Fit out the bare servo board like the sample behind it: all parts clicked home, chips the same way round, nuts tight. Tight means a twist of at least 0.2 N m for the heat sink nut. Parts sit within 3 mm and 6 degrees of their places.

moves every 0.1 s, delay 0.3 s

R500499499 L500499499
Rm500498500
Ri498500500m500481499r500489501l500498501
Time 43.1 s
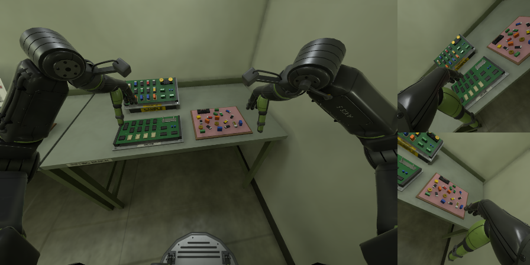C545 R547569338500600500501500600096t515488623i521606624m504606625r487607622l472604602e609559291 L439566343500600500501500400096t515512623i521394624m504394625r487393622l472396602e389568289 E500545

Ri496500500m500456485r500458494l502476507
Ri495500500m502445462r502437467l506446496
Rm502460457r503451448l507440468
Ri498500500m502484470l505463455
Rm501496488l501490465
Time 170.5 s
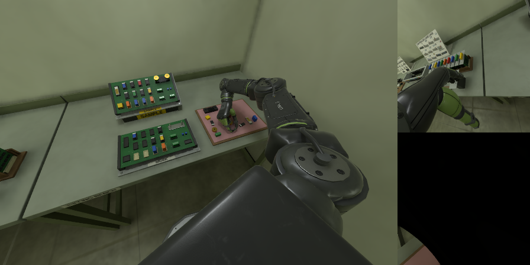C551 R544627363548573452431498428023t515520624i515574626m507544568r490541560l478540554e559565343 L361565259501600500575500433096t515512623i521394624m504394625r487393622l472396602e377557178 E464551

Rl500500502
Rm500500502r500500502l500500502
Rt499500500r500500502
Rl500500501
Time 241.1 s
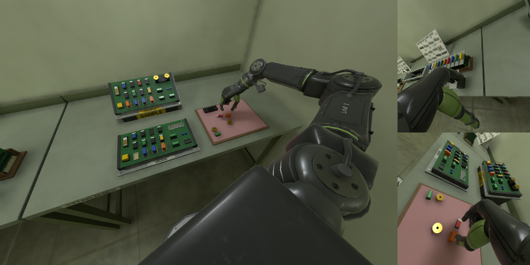C551 R540616385500600500400500494021t515522624i515572625m507543574r490540566l478539560e595551325 L361564259500600500575500433096t515512623i521394624m504394625r487393622l472396602e377557178 E464551

hold
R500499498
R501500499
R501505499
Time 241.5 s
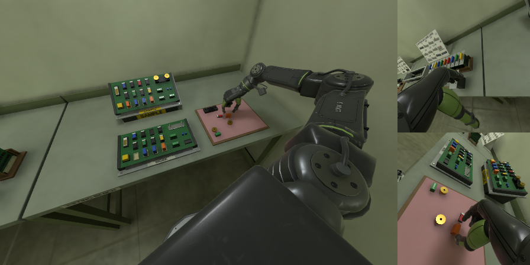C551 R541619386501600500400501492021t515522624i515572625m507543574r490540566l478539560e594551326 L361565259501600500575500433096t515512623i521394624m504394625r487393622l472396602e377557178 E464551

R501510499t500501500i500498500
R500511499t500505499i501494499m500500499r500500499l500500499
R500510499t500504500i500495500m500501500r500499500l501500500
R500506499i500496500
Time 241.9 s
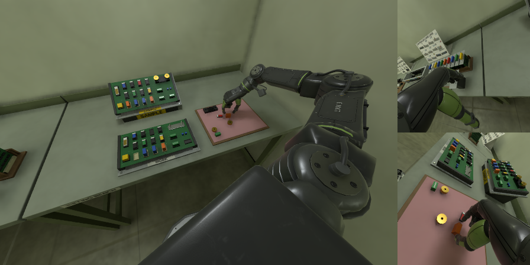C551 R541622386501600500400501492020t515522624i515572625m507543574r490540566l478539560e594552326 L361565259501600500575500433096t515512623i521394624m504394625r487393622l472396602e377557178 E464551

R500502499t500502501i500497501r500500501
Rt500503500i500496500
Rt500504500i500499500
Rt500503500i500496499
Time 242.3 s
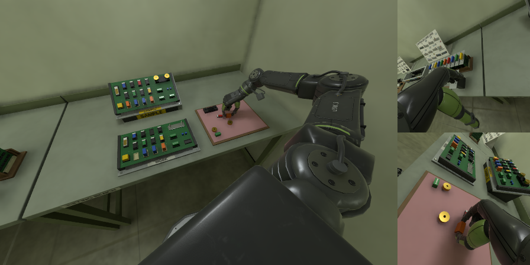C551 R541625386501600500400501492015t515526624i515567626m507544574r490540566l479539559e593552327 L361565259501600500575500433096t515512623i521394624m504394625r487393622l472396602e377557178 E464551

Rt500507499i501491498m500500498r500500498l500500498
Rt501510497i502487496m500500497r500500497
Rm500500497r500500497l500500497
R500499499t501513497i502487497m500500497r500500497
Ri501489497m500500497r500500497l501501497
Rm500500497r500500497
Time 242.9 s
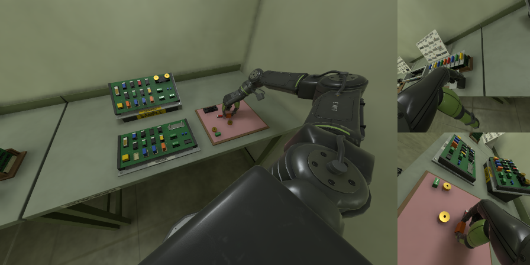C551 R541625386501600500400501492012t515527624i516564625m507544572r490540564l479539557e593552327 L361565259501600500575500433096t515512623i521394624m504394625r487393622l472396602e377557178 E464551

hold
Rt501512497i502488497m500500497r500501497l500500498
hold
R500490499m500500497r500501497l500500498
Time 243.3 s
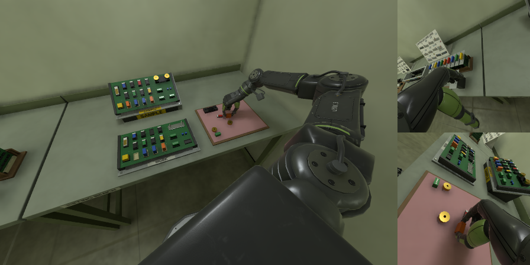C551 R541625386501600500400501492012t515527624i515564625m507544568r490540560l479540554e593552327 L361565259501600500575500433096t515512623i521394624m504394625r487393622l472396602e377557178 E464551

R499478498
R489468492500504500500m500500497r499501498l500501499
R474463483500509500500
R459470474500512500500
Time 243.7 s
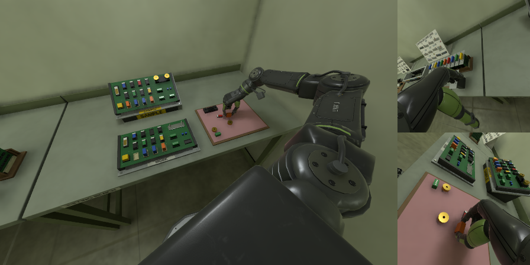C551 R541621385501600500400501492012t515527624i515564626m507544565r490541557l479540552e594552326 L361565259501600500575500433096t515512623i521394624m504394625r487393622l472396602e377557178 E464551

R449484468500515500500m500501500r500502499l500501499
R444494465500518500500
R443498465499519500500
R446498467499520500500e486494514 Le499500500
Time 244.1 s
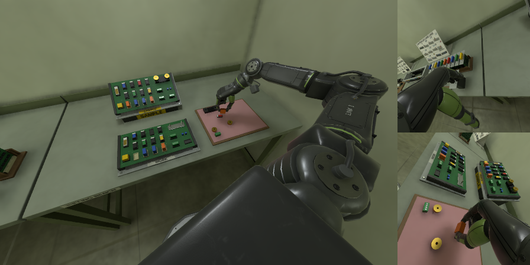C551 R522609374501600500401501513012t515527624i515564626m507545563r490543556l478542551e598551322 L361565259501600500575500433096t515512623i521394624m504394625r487393622l472396602e377557178 E464551

R450499468499520500500e480491518
R452498470500520501500
R453499470500520500500
R452499470499520500500e455497529
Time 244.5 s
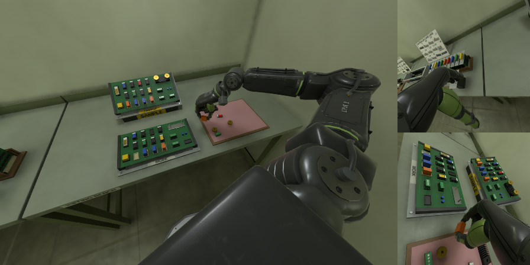C551 R501608361502600499407502538012t515527624i515564626m507545563r490543556l478542551e593548327 L361564259501600500575500433096t515512623i521394624m504394625r487393622l472396602e377557178 E464551

R448499469499521501500e443498530
R446500467500522501500 Le500500500
R445499467500522500500
R444498466500521500500
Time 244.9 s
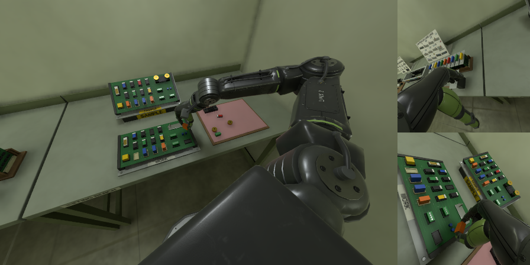C551 R479608348501600498423502563012t515527624i515564626m507545563r490543556l478542551e573546340 L361564259500600500575500433096t515512623i521394624m504394625r487393622l472396602e377557178 E464551

R445500465500520500500
R446500465500519501500
R447505467500517501500e419506484
R453511470500513500500
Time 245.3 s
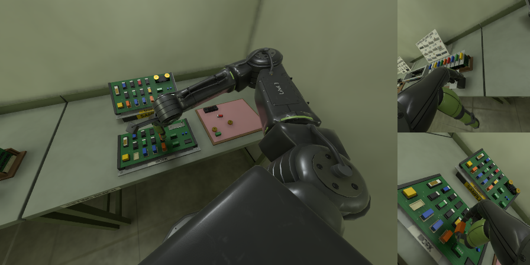C551 R454609333500600497446502584012t515527624i515564626m507545563r490543556l478542551e536545346 L361564259501600500575500433096t515512623i521394624m504394625r487393622l472396602e377557178 E464551

R470517480500508500500
R487519490500504501500
R498513498
hold
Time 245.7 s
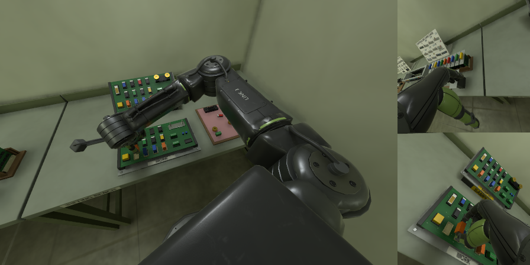C551 R435613322500600497465502593012t515527624i515564626m507545563r490543556l478542551e508549340 L361564259501600500575500433096t515512623i521394624m504394625r487393622l472396602e378557179 E464551

hold
hold
R500499500501501500500
R501500500501501501500
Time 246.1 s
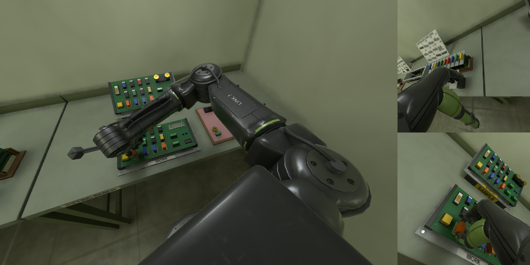C551 R433616321499600497466502594012t515527624i515564626m507545563r490543556l478542551e506552339 L361564259501600500575500433096t515512623i521394624m504394625r487393622l472396602e377557178 E464551

R502503500
R502505500
R501505500
R501504500
